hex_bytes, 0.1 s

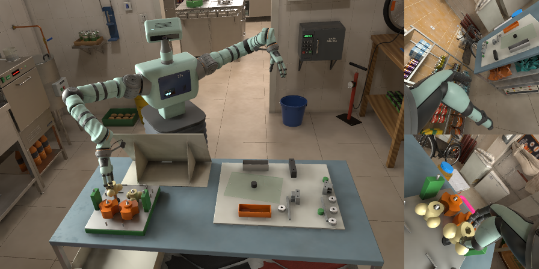R -459 868 1062, 2 100 -1, 4 -1 -100, 28, tips 12 18 104, 20 59 105, 5 59 105. L 338 673 1644, 0 100 0, -48 0 88, 81, tips 13 10 103, 18 -89 104, 3 -89 105. Base. Camera 1003, -5 53 85, 100 9 0

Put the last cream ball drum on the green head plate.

800800800800800800D42800800800800800800800800800800800800800800800000800800800800800800800800800800800800
